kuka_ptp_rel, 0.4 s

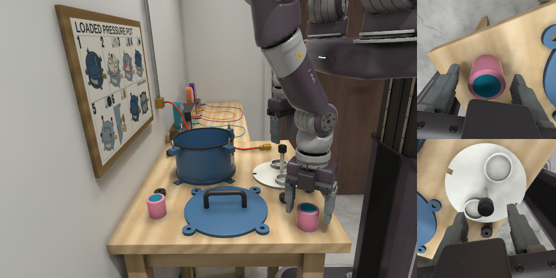R joints -50 44 32 115 2 -10 100, 230 11 953, 1 0 -100, -80 -60 0, 57. L joints 25 61 43 107 0 -31 33, 222 266 862, 0 0 -100, 85 -53 0, 74. Torso joints 906. Base. Camera 396 799 1243, 8 -94 -34, -100 -6 -7

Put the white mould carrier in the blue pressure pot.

R: PTP_REL {A1 -0.36, A2 0.18, A3 -0.07, A4 -0.15, A5 0.27, A6 0.06, A7 0.09}
L: PTP_REL {A1 0.42, A2 0.45, A3 0.02, A4 -0.47, A5 -0.12, A6 0.00, A7 -0.31}
L: GRIP(63.0)
